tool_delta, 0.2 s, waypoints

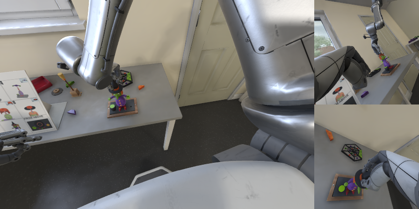R -204 371 397, 0 100 0, 19 0 98, 22, tips 15 29 133, 27 63 135, 7 71 136, -11 47 60. L -440 410 150, 45 62 64, -30 78 -55, 0, tips 23 -48 87, 19 -52 134, 7 -47 80, -11 -44 71. Base. Camera 553, 0 80 60, 100 0 0

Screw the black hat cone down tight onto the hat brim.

R499500501501500501499t500501500i499500500m500501500r500500500 L500500500t500500500i500500500m500500501r500500500 B500500500
